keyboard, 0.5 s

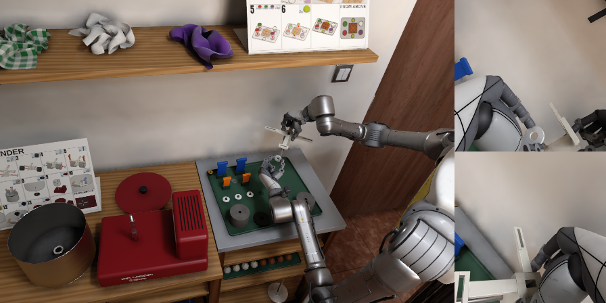R 325 852 1056, 0 100 0, -54 0 84, 19, tips 15 27 133, 18 76 135, 7 48 68, -11 46 60. L 272 903 953, 48 -17 86, 87 0 -49, 12, tips 15 -30 134, 16 -69 136, 7 -49 67, -11 -46 60. Base. Camera 1915, 5 67 74, 100 -7 0

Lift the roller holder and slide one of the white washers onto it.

R> x15 thumb 0 0 -1 L> d2 r2 w4 i3 q2 l2 x12
